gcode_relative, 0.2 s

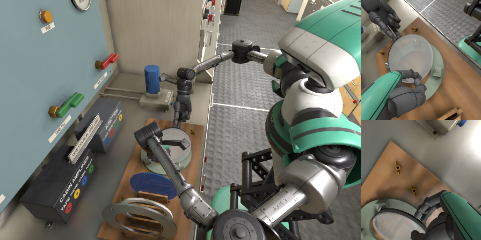R 474 -56 76, -5 90 -42, 2 -42 -91, 22, tips 15 28 124, 24 65 125, 6 66 125, -10 40 66, -21 39 60. L 472 178 73, -3 29 -96, -4 95 29, 0, tips 33 -80 94, 29 -111 121, 6 -40 66, -10 -36 63, -21 -37 58. Base. Camera 325 604 722, 14 -72 -68, -97 -23 4

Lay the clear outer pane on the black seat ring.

T1 G91 G1 X0.0 Y0.0 Z0.0 A0.0 B0.0 C0.0 S22.1
T2 G91 G1 X1.2 Y1.1 Z-4.4
T2 M100 (thumb) -0.1 1.5 0.1
T2 M100 (ring) 0.1 0.0 -1.7
T2 M100 (little) 0.5 -0.6 -1.4
